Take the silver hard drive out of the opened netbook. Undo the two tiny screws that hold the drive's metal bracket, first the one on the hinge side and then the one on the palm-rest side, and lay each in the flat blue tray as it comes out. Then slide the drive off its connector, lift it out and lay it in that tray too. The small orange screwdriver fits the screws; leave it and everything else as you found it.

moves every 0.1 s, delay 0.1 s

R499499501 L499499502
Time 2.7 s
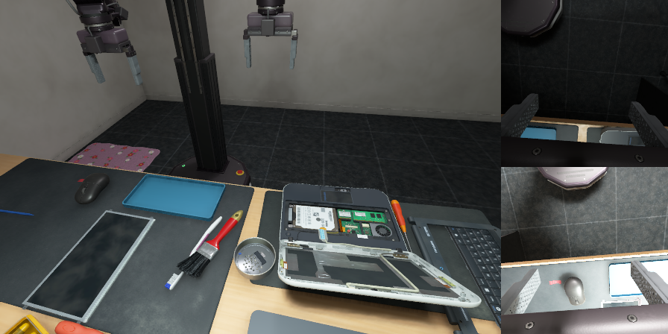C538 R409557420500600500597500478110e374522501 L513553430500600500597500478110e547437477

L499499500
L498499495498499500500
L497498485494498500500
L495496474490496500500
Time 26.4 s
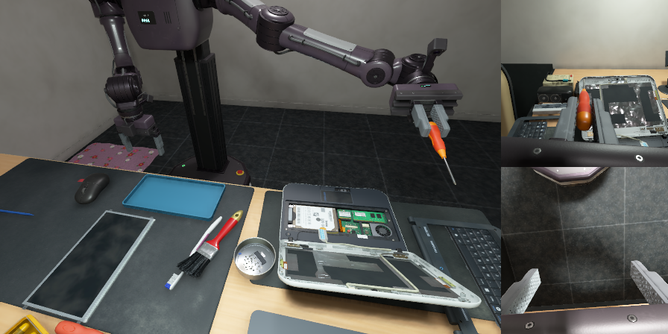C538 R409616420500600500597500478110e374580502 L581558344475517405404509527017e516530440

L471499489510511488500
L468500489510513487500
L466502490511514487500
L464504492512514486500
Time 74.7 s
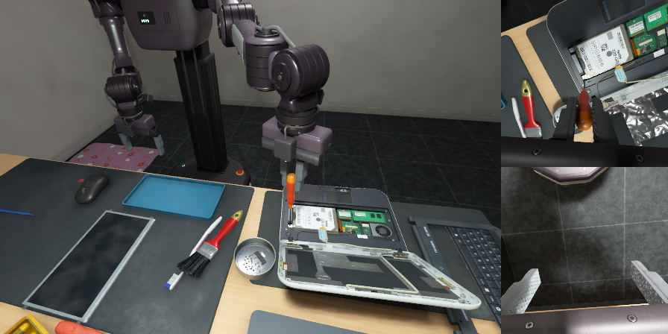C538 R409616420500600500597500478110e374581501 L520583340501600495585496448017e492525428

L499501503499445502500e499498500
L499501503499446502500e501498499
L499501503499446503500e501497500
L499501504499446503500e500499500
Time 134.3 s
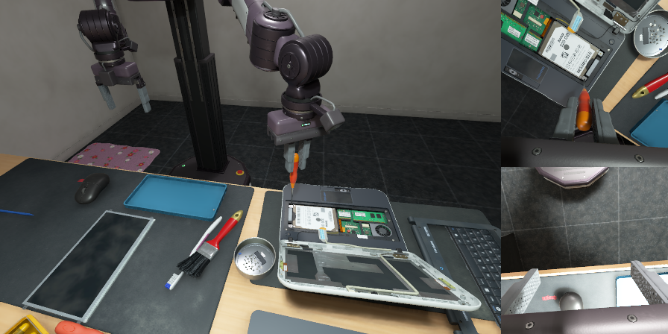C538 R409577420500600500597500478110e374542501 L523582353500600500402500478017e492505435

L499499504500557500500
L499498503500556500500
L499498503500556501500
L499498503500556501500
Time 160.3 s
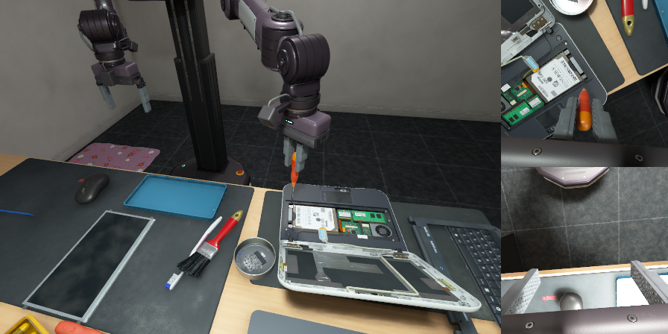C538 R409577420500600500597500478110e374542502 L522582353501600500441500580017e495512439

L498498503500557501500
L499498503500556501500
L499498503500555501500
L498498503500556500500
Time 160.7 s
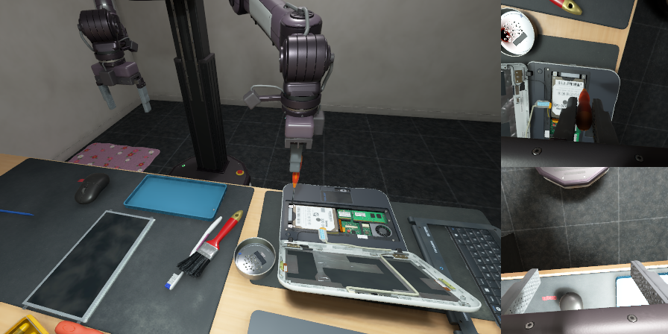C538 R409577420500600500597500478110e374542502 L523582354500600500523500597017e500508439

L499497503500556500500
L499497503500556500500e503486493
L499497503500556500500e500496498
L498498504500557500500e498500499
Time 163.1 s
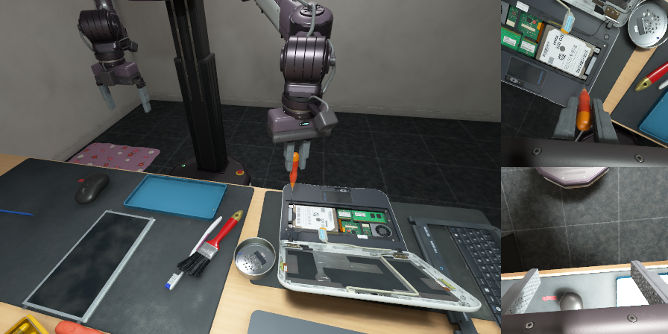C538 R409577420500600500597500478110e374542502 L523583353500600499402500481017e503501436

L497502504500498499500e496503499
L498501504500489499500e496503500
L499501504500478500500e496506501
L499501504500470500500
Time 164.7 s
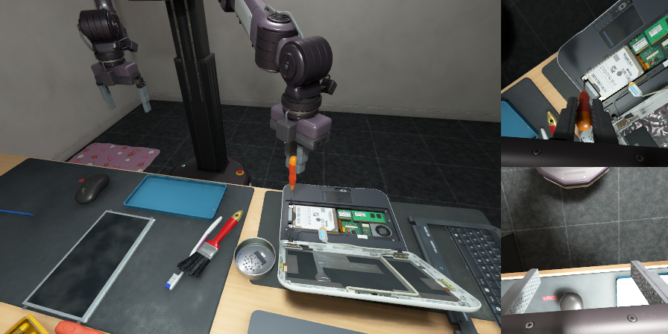C538 R409577420500600500597500478110e374542501 L523583353500600500571500429017e493507437

L499501503500445500500e501493497
L499501504499445500500e499497498
L499501504499445500500e499498499
L499501503500444500500e501498500
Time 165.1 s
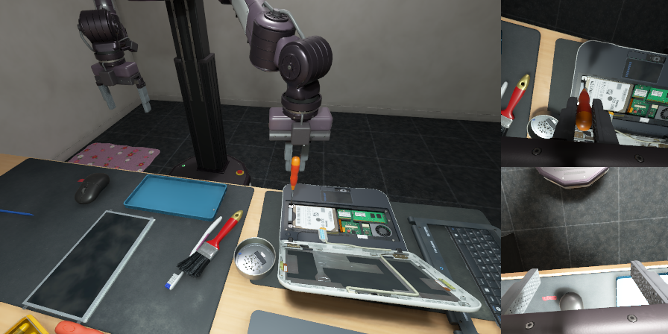C538 R409577420500600500597500478110e374542501 L523583353500600500600500504017e493503434

L499501503500444500500e501498499
L499501503500445500500e500498500
L499501503500445499500e500498500
L499501504500445499500e500498499
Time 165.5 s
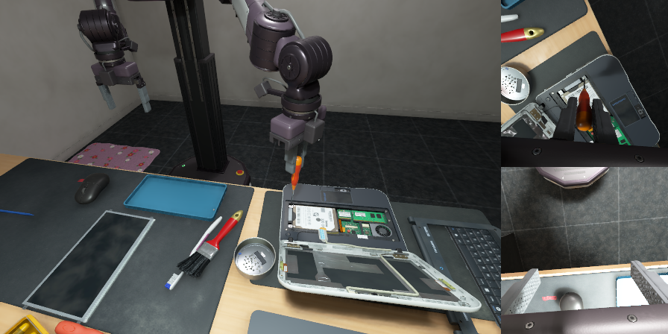C538 R409577420500600500597500478110e374542501 L522583353500600500564500576017e493503434

L499501504499445500500e500499499
L499501504500445500500e501500500
L499501503500445500500e501499500
L499501503500445500500e501498500
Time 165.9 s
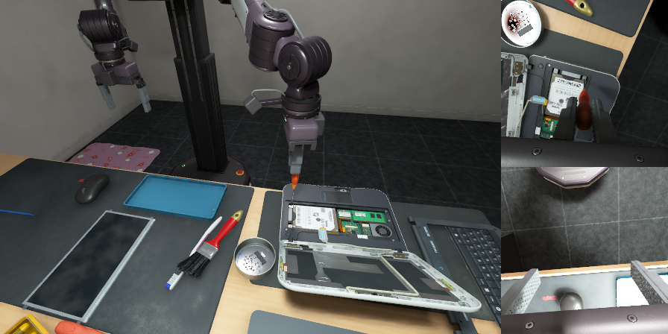C538 R409577420500600500597500478110e374542501 L522583353500600500487500599017e492503434

L499501504500445499500e500498499
L499501504500445499500e501499499
L499501504500444500500e501498499
L499501504500445500500e502497499
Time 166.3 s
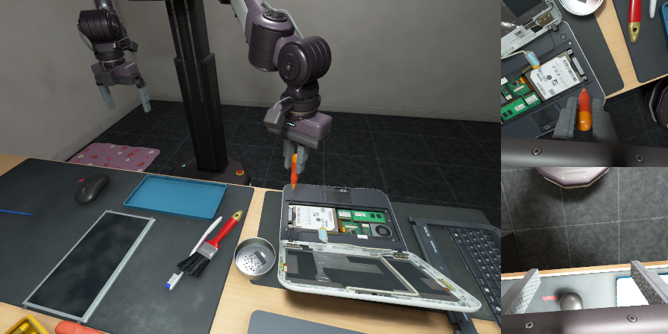C538 R409577420500600500597500478110e374542501 L522583353500600499419500558017e492503434

L499501504500445500500e502496498
L499501504500445500500e502495498
L499501504500448500500e501498499
L499501504500468500500e501498499
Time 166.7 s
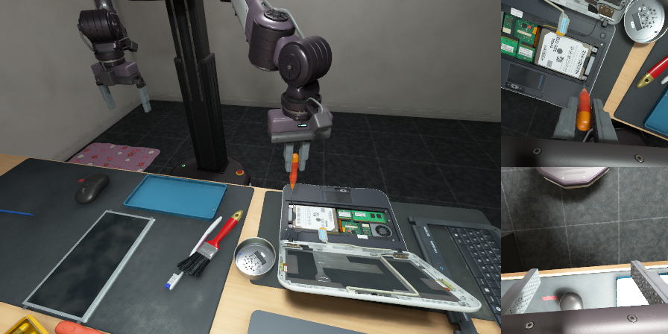C538 R409577420500600500597500478110e374542501 L523583353500600499402500480017e493502434

L499501504500488500500e502498499
Le502499500
hold
hold
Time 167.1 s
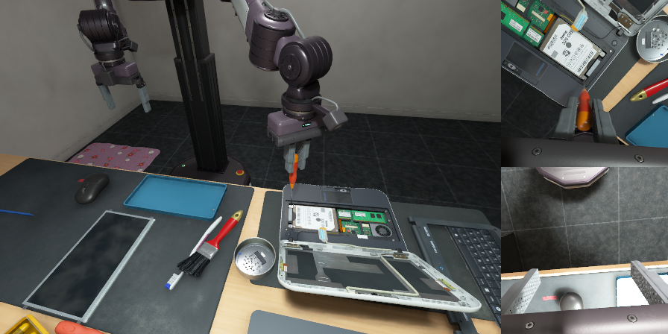C538 R409577420500600500597500478110e374542501 L523583353500600499408499461017e493502434

L498497504
L498494504500504500500
L498494503500524499500
L498496504500545499500e503513506
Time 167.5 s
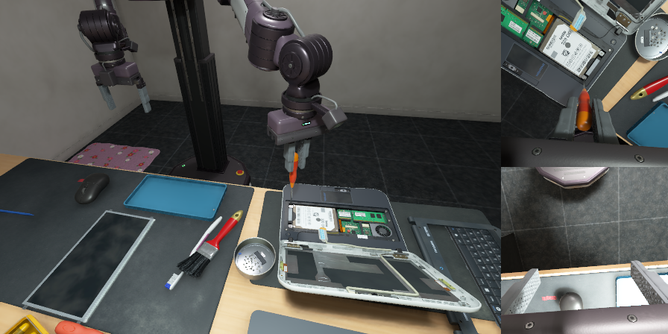C538 R409577420500600500597500478110e374542501 L523582353500600499405500468017e492504434

L498497504500555500500e506513509
L499498504500557500500e507510508
L500498503500556500500e509504505
L499498502500556500500
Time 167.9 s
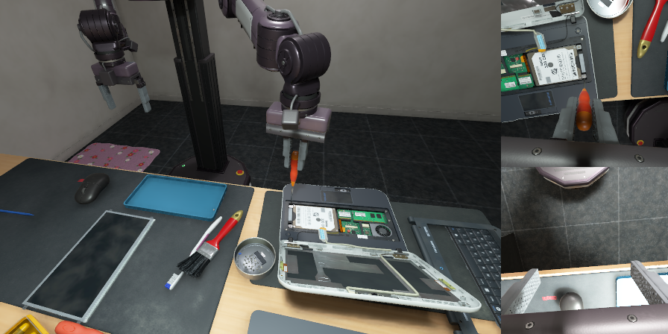C538 R409577420500600500597500478110e374542502 L522582354500600500413500549017e493511439

L499498503500556500500
L498499503500556501500
L499498503500556501500
L499497503500556500500
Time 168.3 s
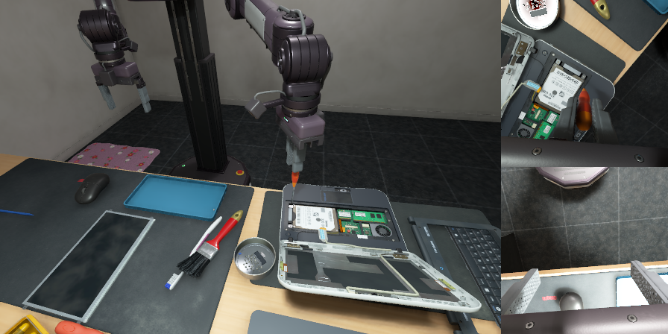C538 R409577420500600500597500478110e374542501 L522582354500600500480500598017e497511440

L499498503500556500500e511479492
L498498503500556500500
L499497503500556500500
L499497503500556500500e502487494
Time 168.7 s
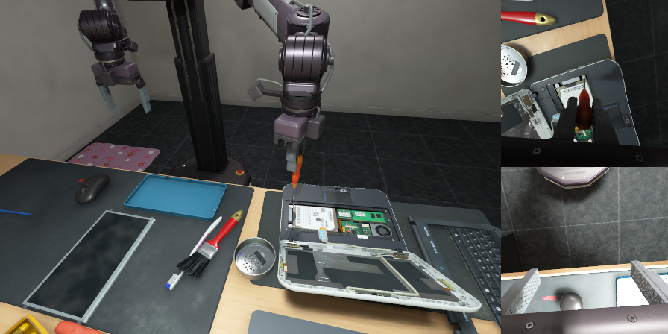C538 R409577420500600500597500478110e374542501 L522582354501600500562500579017e502505438

L499497503500556500500e499494497
L498498504500557500500e498497497
L498498504500557500500e499497498
L499498503500557499500e498499498
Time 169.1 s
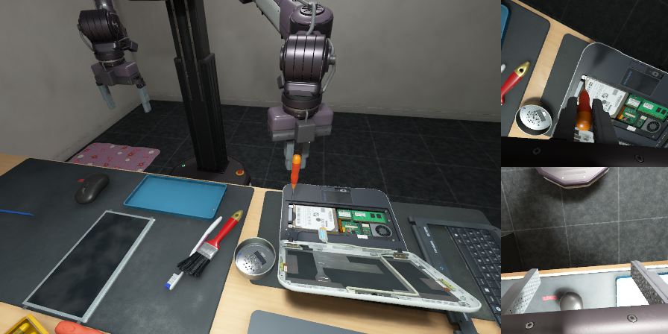C538 R409577420500600500597500478110e374542502 L523582354500600500600500504017e503502437

L499498503500556499500e498499498
L498498503500556500500e498499499
L498497503500557500500e498499499
L498498503500557500500e498498498
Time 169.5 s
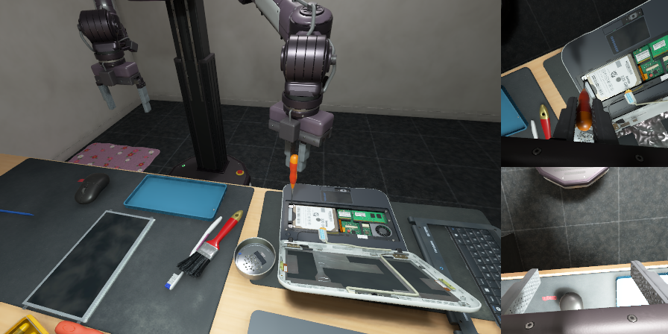C538 R409577420500600500597500478110e374542502 L523582353500600500568500427017e503502437

L498498503500557499500e499497498
L498498503499557499500e499499499
L498497502499557500500e499498499
L498498503500557500500e499497498
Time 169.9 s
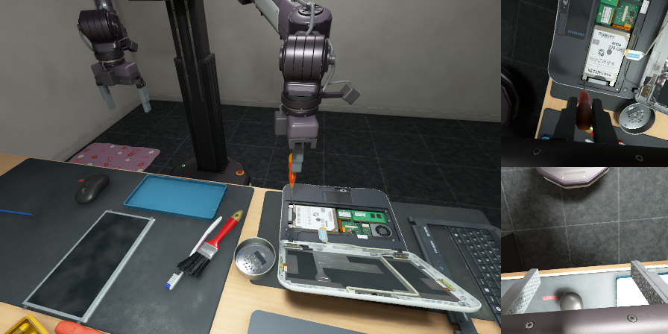C538 R409577420500600500597500478110e374542502 L523582353500600500489500401017e502502437

L498498503500557500500e499497498
L498498503500556500500e499497498
L498497503500556500500e499496498
L498497504500553500500
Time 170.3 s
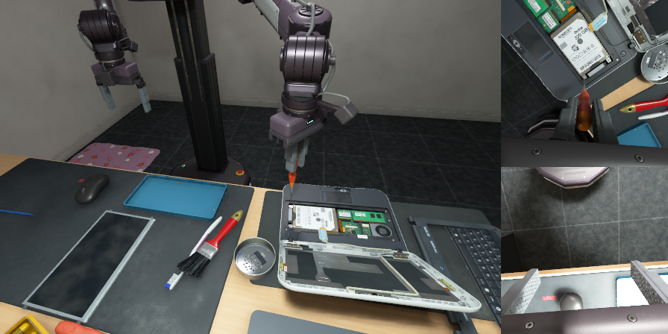C538 R409577420500600500597500478110e374542501 L523582353500600500417500444017e502502437

L498498504500533500500
hold
L499497503499502500500
hold
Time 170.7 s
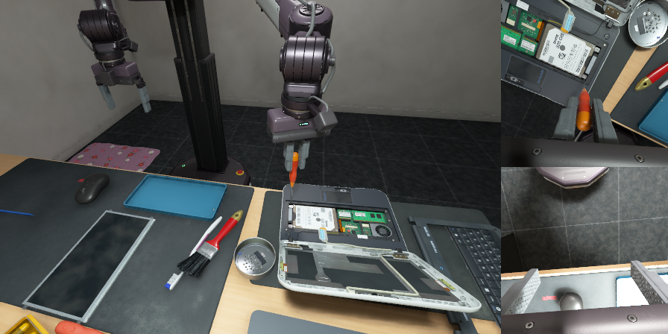C538 R409577420500600500597500478110e374542501 L522582353500600500402500481017e502500436

hold
L498500504
L498502504
L498502504e496502498
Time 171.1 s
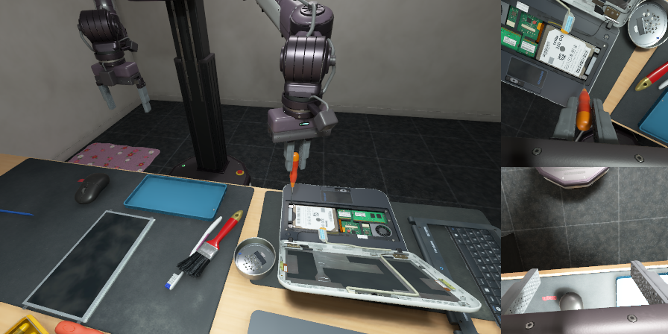C538 R409577420500600500597500478110e374542502 L523583353500600500402500481017e503500436

L498501503500498500500e496505501
L498501504500489500500e495509502
L498501504500478500500e495510503
L498501504500470500500
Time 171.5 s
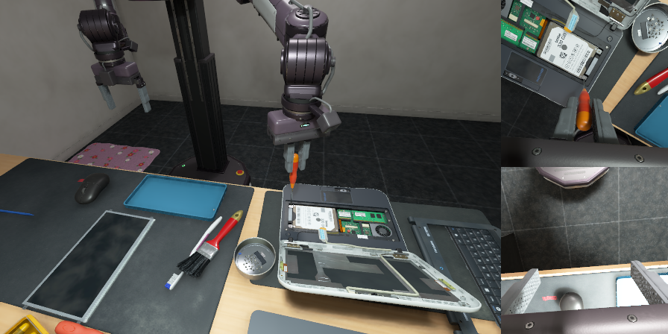C538 R409577420500600500597500478110e374542502 L523583353500600500405500470017e502502437

L498501504500465500500
L498501503500461500500
L498501503500458500500
L498501504500457500500
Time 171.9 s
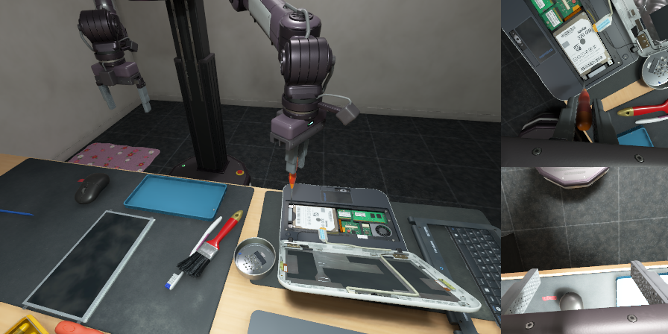C538 R409577420500600500597500478110e374542501 L523583353500600500434500425017e500507438

L498501504500455500500
L498501504500453500500
L498501503500450500500
L498501503500447500500
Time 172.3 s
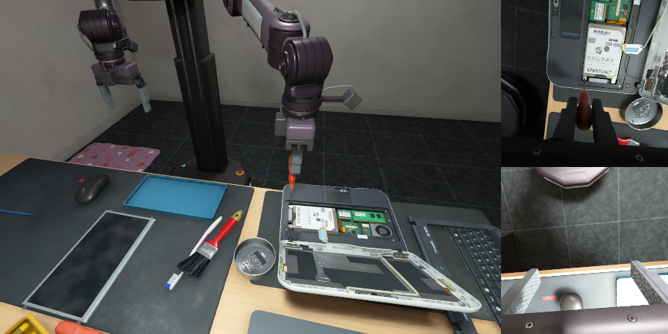C538 R409577420500600500597500478110e374542501 L523583353500600500497500400017e496510439

L499501503500446500500
L499501503500445500500
L499501503500445500500
L498501504499445500500
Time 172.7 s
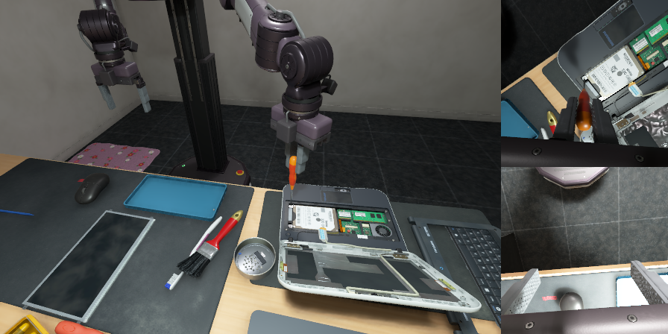C538 R409577420500600500597500478110e374542501 L523583353500600500571500429017e494506436

L499501504499445500500e498494496
L498501503500444500500e499497499
L499501503500444500500e501498500
L499501504500445500500e501498500
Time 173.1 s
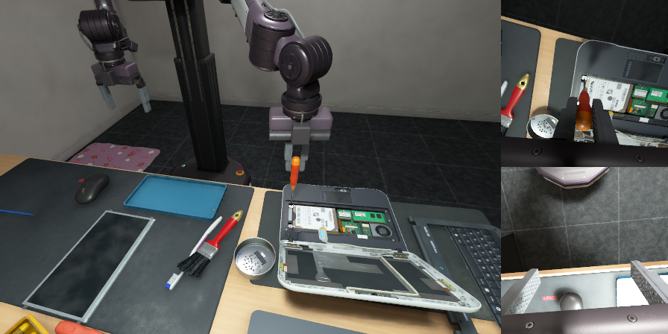C538 R409577420500600500597500478110e374542501 L523583353500600500600500505017e493503434

L499501504500445500500e501498499
L499501504500445500500e500499499
L498501504500445500500e500499499
L498501503500445500500e501498499
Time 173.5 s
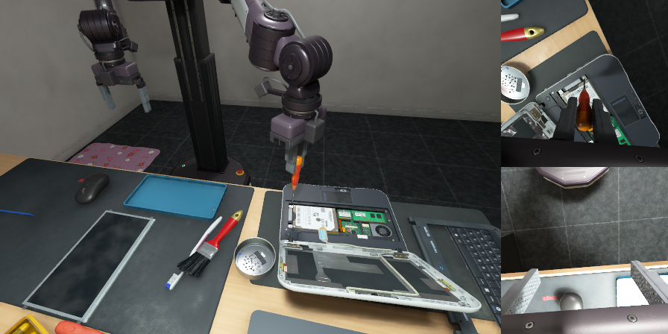C538 R409577420500600500597500478110e374542501 L523583353499600499564501577017e493503434

L499501503500445500500e501500501
L499501504500446500500e501500501
L499501504500445500500e500499500
L499501503500445499500e501497498
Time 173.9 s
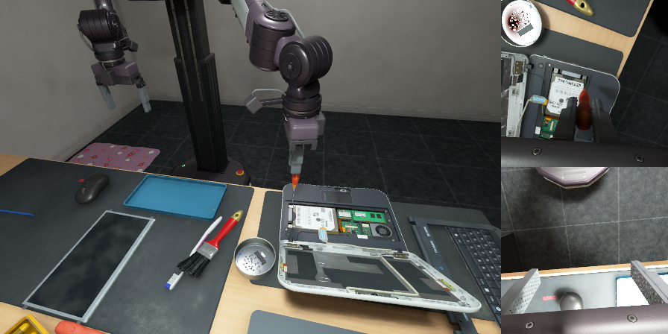C538 R409577420500600500597500478110e374542501 L523583353499600499487501599017e493503434

L498501503501445499500e501497499
L499501504500445500500e502499500
L499500504500445500500e501499500
L499500504500445500500e501497499
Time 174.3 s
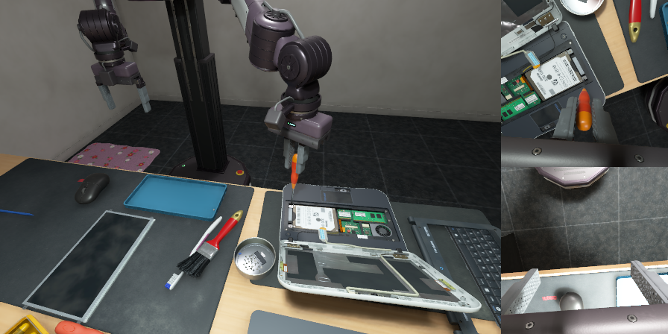C538 R409577420500600500597500478110e374542501 L522583353500600500418500558017e493503434

L499500504500445500500e501497499
L499500504500445500500e502495498
L499500504500449500500e501495498
L499500504500468500500e501496498
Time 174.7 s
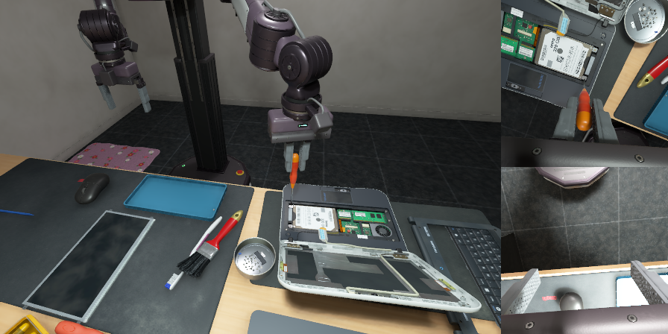C538 R409577420500600500597500478110e374542501 L523583353500600500402500480017e493502434

Le501497499
L498500504500498500500
hold
hold
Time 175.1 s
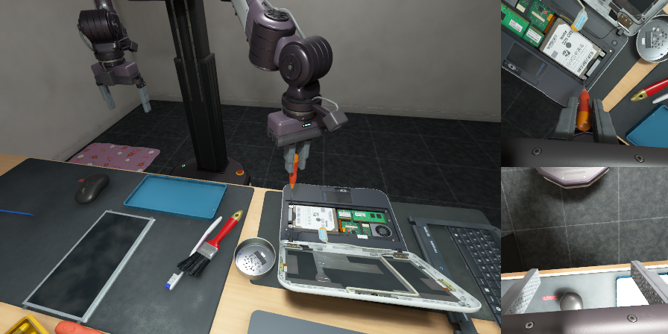C538 R409577420500600500597500478110e374542501 L523583353500600500408500462017e493502433

hold
L499498504
L499497504
L498495504
L498493503
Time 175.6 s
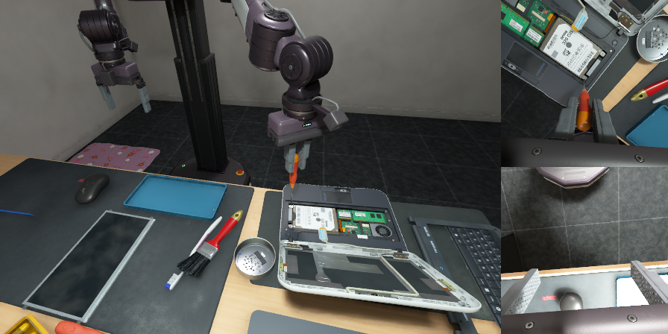C538 R409577420500600500597500478110e374542501 L523583353500600500408499462017e493502434

L498493503
L498492504
L498491504
L499491503
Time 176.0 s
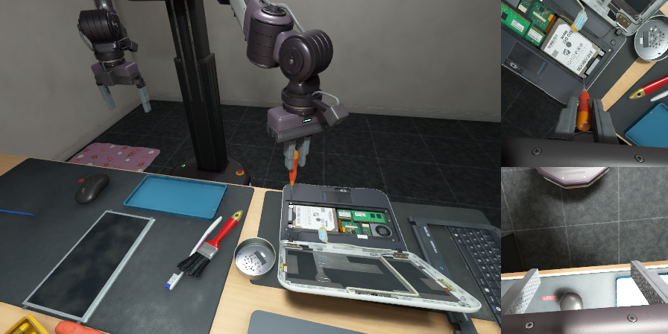C538 R409577420500600500597500478110e374542502 L522580353500600499408499462017e492503434

L499493503
L499494503
hold
hold
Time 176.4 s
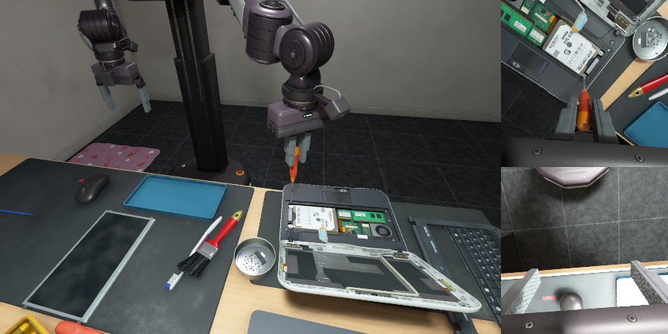C538 R409577420500600500597500478110e374542502 L523578353500600500408500462017e491503434

hold
hold
hold
hold
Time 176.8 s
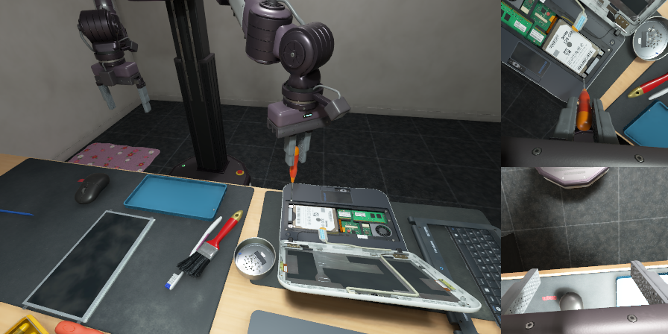C538 R409577420500600500597500478110e374542501 L523578353500600500408500462017e491503434

hold
hold
hold
hold
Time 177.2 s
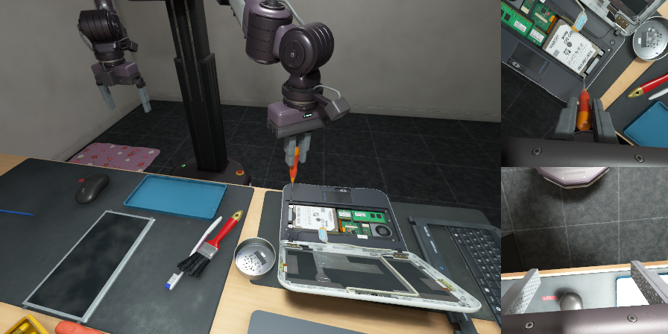C538 R409577420500600500597500478110e374542501 L523578353500600500408500462017e491503434

hold
hold
hold
hold
